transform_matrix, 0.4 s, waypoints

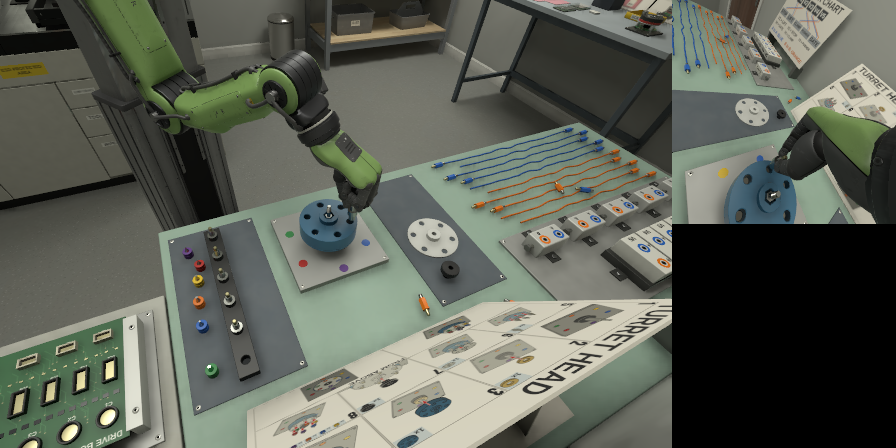R 543 -131 965, 0 0 -100, 100 8 0, 0, tips 15 37 124, 16 58 125, 6 44 66, -11 42 59. Base. Camera 701 -514 1365, -30 60 -74, 87 49 5
matrix: -0.081 0.997 0.004 0.543 0.997 0.081 -0.001 -0.131 -0.002 0.004 -1.000 0.965; gripper: 0.000; thumb: 0.015 0.037 0.124; index: 0.016 0.058 0.125; middle: 0.006 0.044 0.066; ring: -0.011 0.042 0.059
base: 0.000 0.000 0.000

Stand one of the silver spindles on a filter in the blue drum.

matrix: -0.079 0.997 0.004 0.541 0.997 0.079 -0.003 -0.131 -0.004 0.003 -1.000 0.950; thumb: 0.015 0.042 0.123; index: 0.016 0.054 0.124
